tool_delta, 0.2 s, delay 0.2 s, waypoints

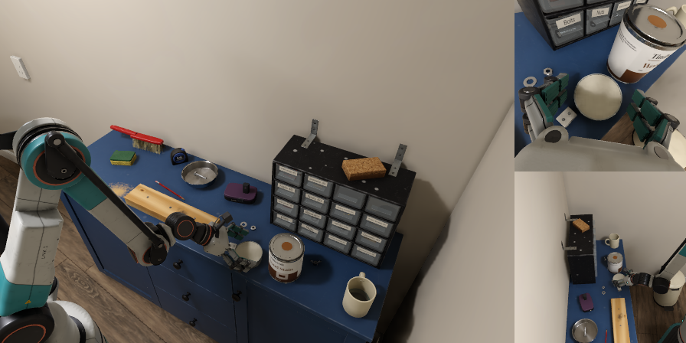R -31 929 670, 74 66 15, 20 0 -98, 113. Camera 974, 0 66 75, 100 0 0

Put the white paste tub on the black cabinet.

R499500522501500499485
